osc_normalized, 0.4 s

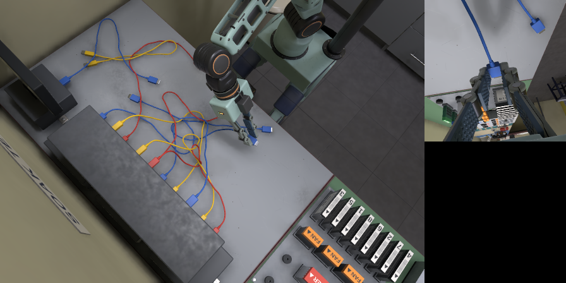R 485 158 941, -10 57 -82, -99 -17 0, 19. Base. Camera 851 229 1786, -31 -15 -94, -69 71 12

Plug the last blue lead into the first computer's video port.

[0.287, 0.282, -0.017, -0.004, 0.005, -0.692, 1.00, 0.000, 0.000, 0.000]
